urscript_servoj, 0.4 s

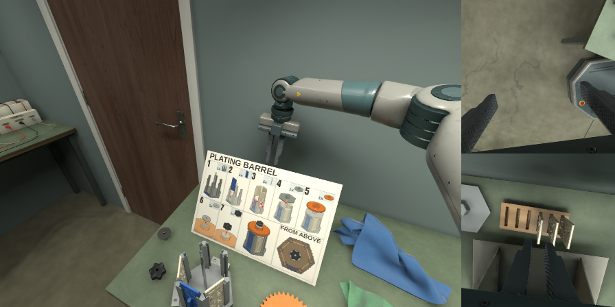R joints 105 29 -106 73 -74 83 -108, 729 -207 209, 2 4 -100, -50 -86 -5, 20. L joints 153 80 -120 111 -69 116 -147, 402 521 372, 0 0 -100, 0 -100 0, 128. Torso joints 678. Base. Camera 144 -5 624, 84 -7 -54, -8 -100 0
servoj([1.8313, 0.5085, -1.8435, 1.2810, -1.2932, 1.4563, -1.8822]) # right
rq_move(216) # right
servoj([2.6675, 1.4001, -2.1001, 1.9380, -1.1963, 2.0206, -2.5646]) # left
rq_move(0) # left
set_torso([0.678])
set_base([0.000, 0.000, 0.0000])

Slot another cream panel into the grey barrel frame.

servoj([1.7969, 0.5103, -1.8492, 1.2646, -1.3148, 1.4264, -1.8902]) # right
set_base([0.000, 0.000, 0.0001])
